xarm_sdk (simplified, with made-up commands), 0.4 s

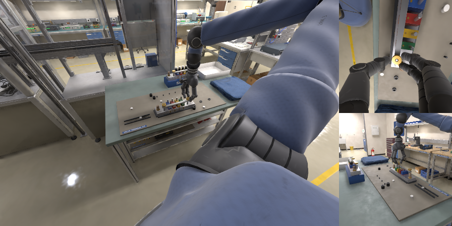R 443 -640 107, 0 0 -100, 92 -38 0, 26, tips 0 -25 177, 15 24 178, -15 24 178. Base. Head -48 44. Camera 107 -70 586, 48 -53 -70, -74 -67 0
arm.set_servo_cartesian([443.4, -640.1, 107.3, -179.9, -0.2, 67.5])
arm.set_gripper_position(148)
arm.move_thumb(0.0, -25.2, 177.0)
arm.move_index(15.2, 23.8, 178.1)
arm.move_middle(-15.2, 23.8, 178.0)
base.move(0.0, 0.0, 0.0)
head.move(-48.1, 43.9)

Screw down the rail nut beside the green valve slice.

arm.set_servo_cartesian([443.0, -642.7, 108.7, -179.9, -0.2, 101.8])
arm.set_gripper_position(145)
arm.move_thumb(0.0, -25.1, 177.0)
arm.move_index(15.2, 23.8, 178.4)
arm.move_middle(-15.2, 23.6, 178.0)
head.move(-48.0, 43.9)
